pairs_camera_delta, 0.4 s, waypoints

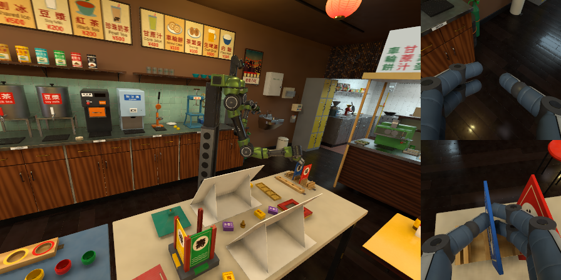R 727 188 1415, 66 56 50, 43 26 -87, 0, tips 0 -8 144, 12 7 146, -12 7 146. L 553 -326 2123, 25 31 92, 93 17 -32, 20, tips 0 19 145, 12 -18 147, -12 -18 146. Base. Camera 722, 7 -95 -31

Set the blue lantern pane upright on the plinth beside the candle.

R: position x=+3 y=-37 z=-11 rotation rx=-0.5 ry=+0.4 rz=+0.2 thumb thumb_x=+0 thumb_y=+28 thumb_z=-17 index index_x=+0 index_y=-22 index_z=-13 middle middle_x=+0 middle_y=-22 middle_z=-12 | L: position x=+0 y=+0 z=+0 rotation rx=+0.1 ry=+0.0 rz=+0.0 grip=-1 thumb thumb_x=+0 thumb_y=+0 thumb_z=+0 index index_x=+0 index_y=+1 index_z=+0 middle middle_x=+0 middle_y=+0 middle_z=+0 | base forward=+1 left=+0 turn_left=+0.0
